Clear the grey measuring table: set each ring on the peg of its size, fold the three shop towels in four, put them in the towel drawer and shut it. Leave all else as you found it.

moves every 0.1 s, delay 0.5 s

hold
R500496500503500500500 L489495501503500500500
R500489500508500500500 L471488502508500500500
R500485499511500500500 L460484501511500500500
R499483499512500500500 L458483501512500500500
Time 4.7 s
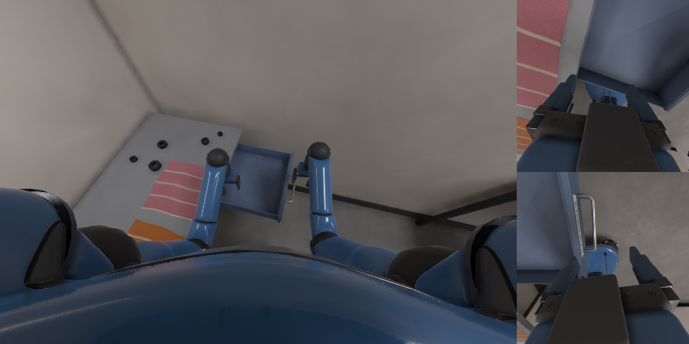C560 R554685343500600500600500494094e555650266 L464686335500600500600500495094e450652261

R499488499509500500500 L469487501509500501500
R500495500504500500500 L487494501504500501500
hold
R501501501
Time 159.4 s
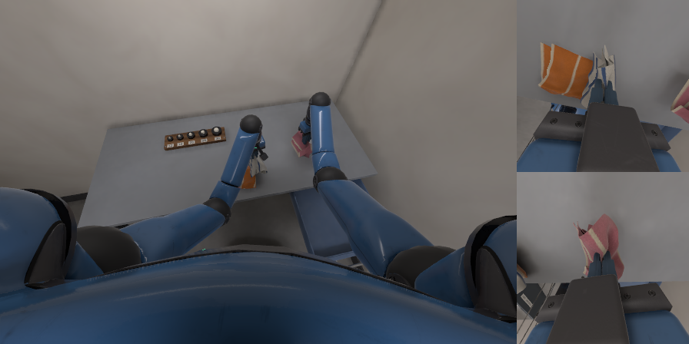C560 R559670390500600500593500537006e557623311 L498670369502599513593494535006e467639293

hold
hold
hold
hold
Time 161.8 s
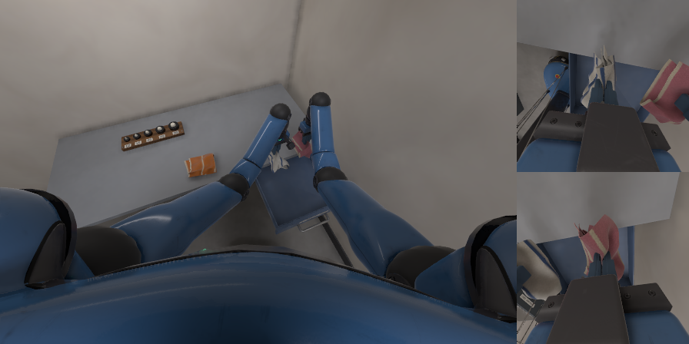C560 R558670390500600500593500537006e555623312 L519669375499600501593500538006e479625307

L502499499
hold
hold
hold
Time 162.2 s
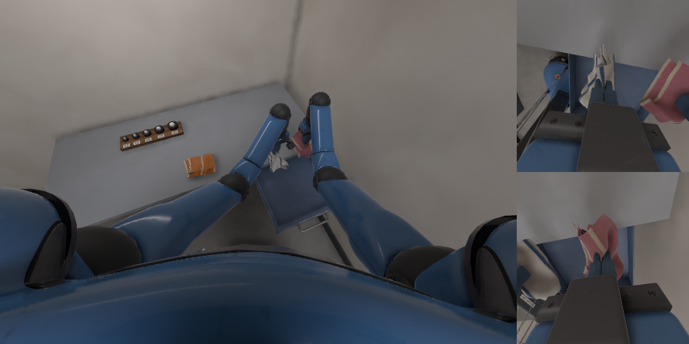C560 R559670389500600499593500537006e558623310 L520670374500600500593500538006e482625305

hold
hold
hold
R501501496 L501501496
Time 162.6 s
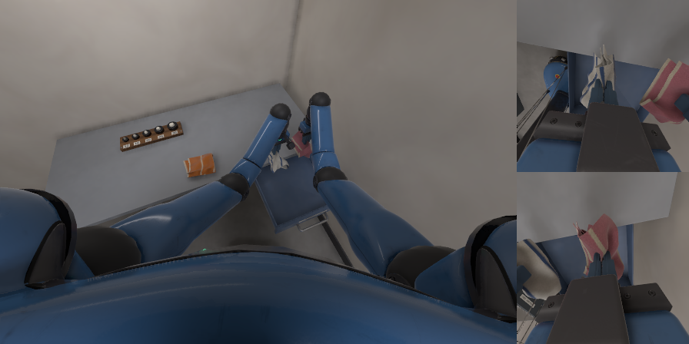C560 R559670390500600500593500537006e556623311 L520670374500600500593500538006e480625306

R506510480 L507510480
R512520464 L513520463
R514532461 L513531461
R511540468 L511540469
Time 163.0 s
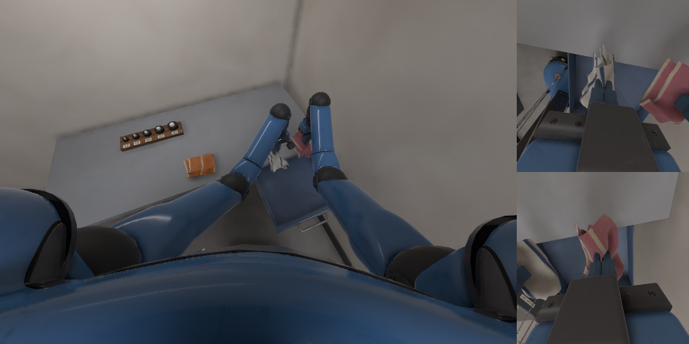C560 R559670390500600500593500537006e557623311 L520670374500600500593500538006e481625306

R506548483 L506548482
R502553494 L502553493
R500554500 L500554500
R500552501 L499552501
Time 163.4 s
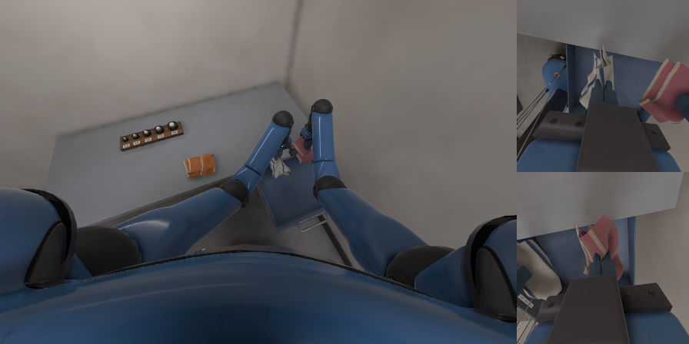C560 R562674381500600500593500537006e558630302 L523674365500600500593500538006e481630299

R500542500 L500543500
R500532499 L500532500501500498500
R500524500 L500524500502500498500
R500519500 L499520500503500498500
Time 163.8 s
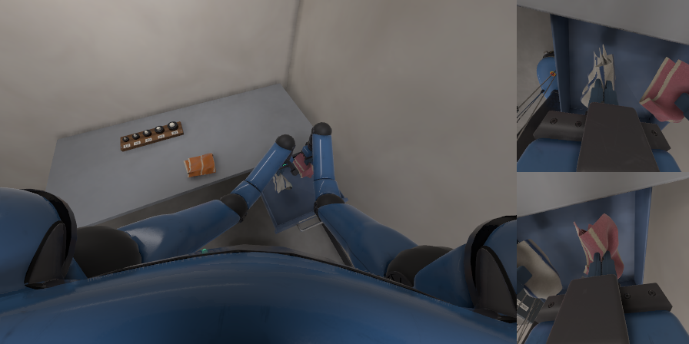C560 R564695373500600499593500537006e558638294 L526695357499600500593500538006e479635293

R500518500 L500518500503500498500
R500517500 L500517500502500498500
R500510500 L500511500
hold
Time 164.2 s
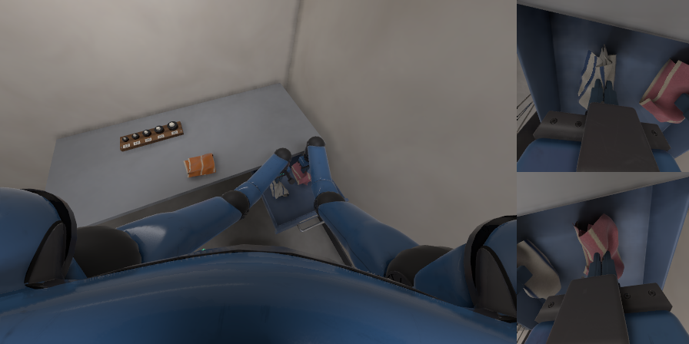C560 R564715373500600499593500537006e559636296 L526714357500600500593500538006e481633295

hold
hold
hold
hold
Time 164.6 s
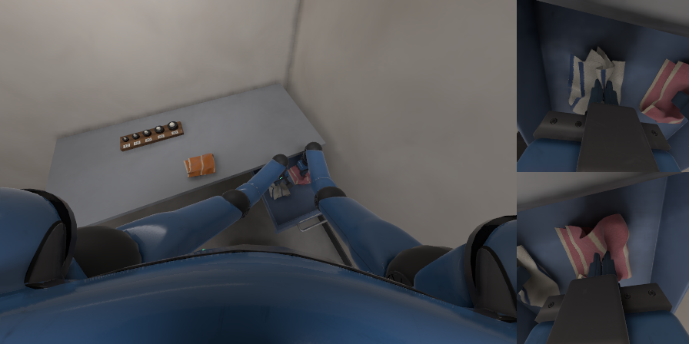C560 R565723373500600500593500537006e559633300 L527722358503600504592495538007e481633296

hold
L500501501500500500500
hold
hold
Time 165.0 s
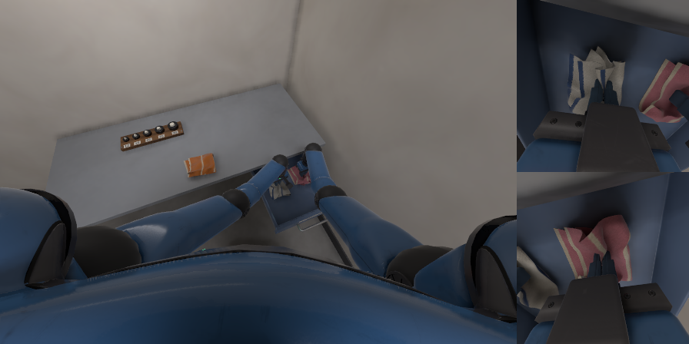C560 R565723373500600500593500537006e559633300 L527722358504600505592495538007e481633296

L500502500
hold
L500500500
hold
hold
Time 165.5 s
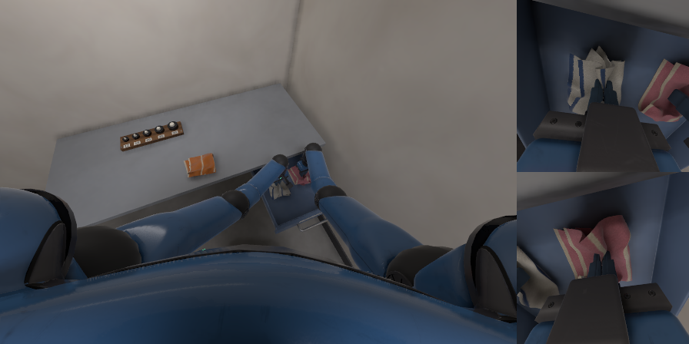C560 R565723373500600500593500537006e559633300 L527722358504600505592495538007e481633295

hold
L500500500
hold
hold
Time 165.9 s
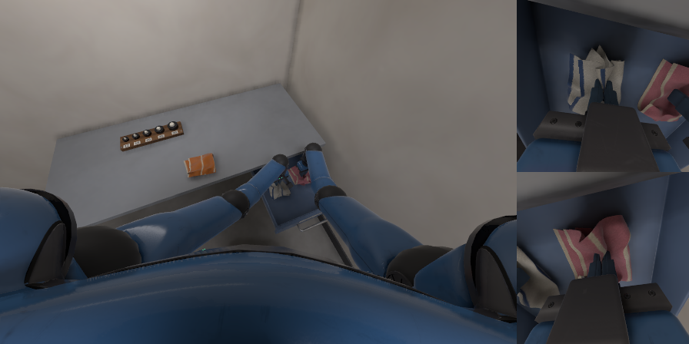C560 R565723373500600500593500537006e559633300 L527721358504600505592495538007e481633295

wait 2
R500502499500499500540 L500501500500500500540
R500502500500499500540 L500501500500500500540
R500502500499500500540 L500501500500500500540
R500502499499500500540 L500501500500500500540
R500501499500500500540 L500500501500500500540
R500501499500500500540 L500499500500500500540
